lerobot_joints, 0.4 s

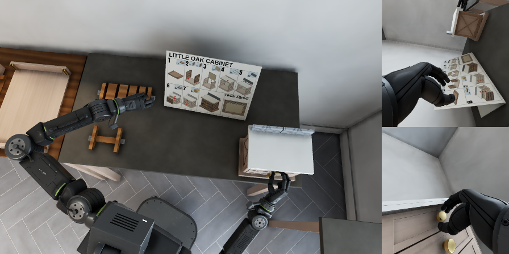R joints -6 17 17 115 129 -3 -54, 533 -342 1049, 91 41 0, 31 -68 67, 26, tips 8 20 103, 19 58 105, 5 59 105, -8 36 48, -18 34 44. L joints 118 86 -112 124 85 -25 -30, 520 269 1120, 71 0 -71, -36 86 -35, 28, tips 13 -19 104, 20 -59 105, 5 -60 106, -8 -34 55, -18 -33 50. Torso joints 721. Base. Camera 212 -110 2087, 29 16 -94, 50 -87 1
{"right_j1.pos": -5.6, "right_j2.pos": 16.9, "right_j3.pos": 16.9, "right_j4.pos": 114.6, "right_j5.pos": 128.6, "right_j6.pos": -3.1, "right_j7.pos": -53.8, "right_grip.pos": 33, "right_thumb_x.pos": 7.7, "right_thumb_y.pos": 19.7, "right_thumb_z.pos": 103.3, "right_index_x.pos": 18.7, "right_index_y.pos": 57.9, "right_index_z.pos": 105.0, "right_middle_x.pos": 5.1, "right_middle_y.pos": 59.0, "right_middle_z.pos": 104.6, "right_ring_x.pos": -8.2, "right_ring_y.pos": 36.1, "right_ring_z.pos": 48.5, "right_little_x.pos": -18.3, "right_little_y.pos": 34.3, "right_little_z.pos": 44.4, "left_j1.pos": 118.5, "left_j2.pos": 85.5, "left_j3.pos": -111.8, "left_j4.pos": 123.8, "left_j5.pos": 85.4, "left_j6.pos": -25.3, "left_j7.pos": -30.1, "left_grip.pos": 35, "left_thumb_x.pos": 12.6, "left_thumb_y.pos": -19.0, "left_thumb_z.pos": 104.4, "left_index_x.pos": 19.7, "left_index_y.pos": -59.2, "left_index_z.pos": 105.1, "left_middle_x.pos": 5.1, "left_middle_y.pos": -59.8, "left_middle_z.pos": 105.6, "left_ring_x.pos": -8.4, "left_ring_y.pos": -34.2, "left_ring_z.pos": 55.2, "left_little_x.pos": -18.2, "left_little_y.pos": -32.7, "left_little_z.pos": 49.9, "t1.pos": 721.0, "forward.pos": 0.0, "left.pos": 0.0, "turn_left.pos": 0.0}

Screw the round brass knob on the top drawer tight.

{"right_j1.pos": -10.9, "right_j2.pos": 16.8, "right_j3.pos": 21.3, "right_j4.pos": 118.2, "right_j5.pos": 129.3, "right_j6.pos": -5.5, "right_j7.pos": -51.9, "right_grip.pos": 39, "right_thumb_x.pos": 11.3, "right_thumb_y.pos": 16.8, "right_thumb_z.pos": 104.2, "right_index_x.pos": 19.7, "right_index_y.pos": 60.9, "right_index_z.pos": 105.0, "right_middle_x.pos": 5.2, "right_middle_y.pos": 61.6, "right_middle_z.pos": 104.8, "right_ring_x.pos": -8.2, "right_ring_y.pos": 34.3, "right_ring_z.pos": 52.9, "right_little_x.pos": -17.4, "right_little_y.pos": 32.3, "right_little_z.pos": 47.4, "left_j1.pos": 118.5, "left_j2.pos": 85.5, "left_j3.pos": -111.8, "left_j4.pos": 123.7, "left_j5.pos": 85.4, "left_j6.pos": -25.3, "left_j7.pos": -30.2, "left_grip.pos": 35, "left_thumb_x.pos": 12.7, "left_thumb_y.pos": -18.3, "left_thumb_z.pos": 104.4, "left_index_x.pos": 19.7, "left_index_y.pos": -59.2, "left_index_z.pos": 105.2, "left_middle_x.pos": 5.1, "left_middle_y.pos": -60.6, "left_middle_z.pos": 105.6, "left_ring_x.pos": -8.5, "left_ring_y.pos": -34.8, "left_ring_z.pos": 55.0, "left_little_x.pos": -17.5, "left_little_y.pos": -32.8, "left_little_z.pos": 49.2, "t1.pos": 721.1, "forward.pos": 0.0, "left.pos": 0.0, "turn_left.pos": 0.0}
